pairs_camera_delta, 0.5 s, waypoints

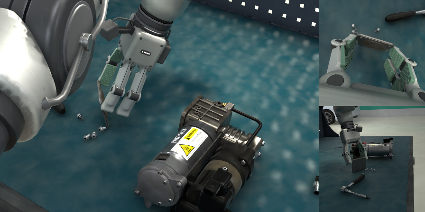R -81 -24 884, -45 75 48, -16 -60 78, 70. Camera 576, 3 -80 -61

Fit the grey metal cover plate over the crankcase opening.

position x=+15 y=-3 z=+1 rotation rx=+0.9 ry=+4.7 rz=-6.0 grip=-9
